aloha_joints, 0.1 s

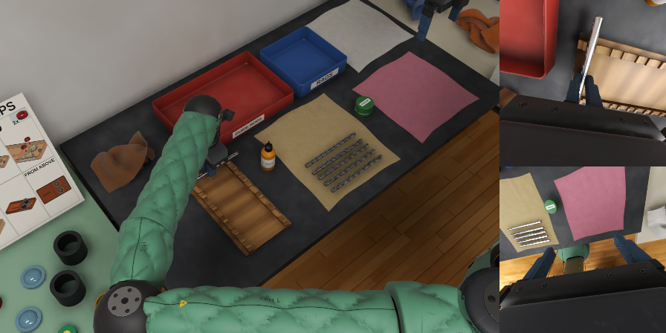R joints 103 64 -87 124 -77 99 -119, 611 -300 288, 0 0 -100, 0 -100 0, 110. L joints 85 53 -95 104 84 -82 -38, 769 288 32, 0 0 -100, -100 0 0, 11. Torso joints 666. Base. Camera 106 683 1091, 46 -37 -81, -62 -78 0
[1.479, 0.927, -1.655, 1.817, 1.474, -1.423, -0.667, 0.10, 1.798, 1.121, -1.521, 2.170, -1.349, 1.720, -2.073, 1.00, 0.666, 0.000, 0.000, 0.000]

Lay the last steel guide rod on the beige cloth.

[1.488, 0.931, -1.648, 1.824, 1.481, -1.436, -0.666, 0.00, 1.798, 1.121, -1.521, 2.170, -1.349, 1.720, -2.073, 1.00, 0.666, 0.000, 0.000, 0.000]
